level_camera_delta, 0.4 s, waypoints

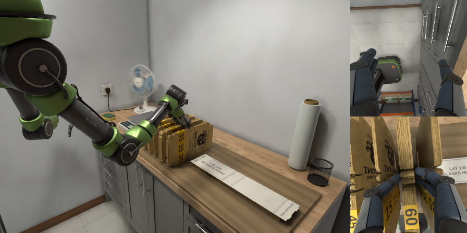R 45 450 1035, 39 88 27, 62 -3 -78, 27, tips 0 -23 145, 12 22 147, -12 21 147. L -629 611 1317, 1 100 3, 85 -2 52, 126, tips 0 75 145, 12 -74 147, -12 -74 147. Base. Camera 1538, 0 36 93, 100 0 0

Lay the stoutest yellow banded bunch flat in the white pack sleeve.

R500500500501500501481t500504499i500493500m500495500 L500500500500500500500 B500500500
